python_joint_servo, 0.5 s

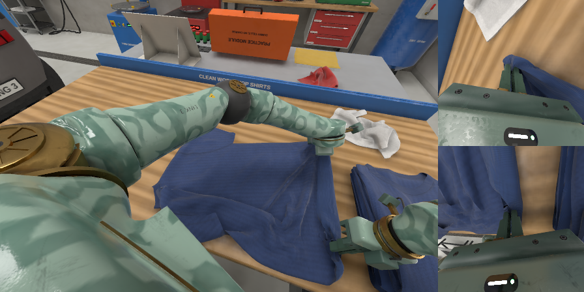R joints 89 37 -101 111 -115 78 25, 401 -93 856, -13 23 -96, 41 -87 -26, 4. L joints 89 7 -109 55 -147 57 4, 719 77 853, 67 4 -74, -60 -57 -57, 4. Torso joints 300. Base. Head 43 49. Camera 139 53 1332, 48 45 -75, 68 -73 0
right.servo_j([1.554, 0.644, -1.768, 1.942, -1.999, 1.365, 0.444])
right.gripper.move(0.004)
left.servo_j([1.548, 0.119, -1.900, 0.956, -2.564, 0.994, 0.072])
left.gripper.move(0.004)
torso.move(0.300)
base.move(0.000, 0.000, 0.000)
head.move(0.750, 0.851)

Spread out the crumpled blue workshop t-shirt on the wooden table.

right.servo_j([1.557, 0.644, -1.767, 1.942, -1.996, 1.368, 0.442])
right.gripper.move(0.000)
left.servo_j([1.546, 0.114, -1.899, 0.946, -2.561, 0.992, 0.067])
left.gripper.move(0.002)
